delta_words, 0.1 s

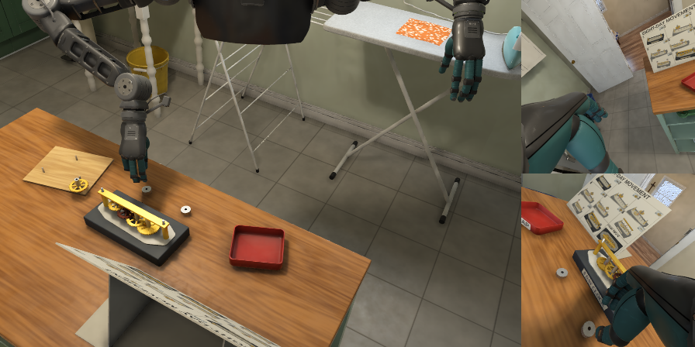R -289 823 883, 1 100 0, 0 0 -100, 34, tips 14 22 124, 23 71 125, 6 71 125, -10 40 66. L 452 528 895, 0 100 0, 3 0 100, 96, tips 15 12 123, 21 -106 124, 4 -106 125, -13 -107 122. Base. Camera 906, 2 68 73, 100 -3 0

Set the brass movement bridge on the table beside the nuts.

R up 33 near 27 cw 6 close 1t501502500i500500500m500500500r500500500 L right 0 B500500500
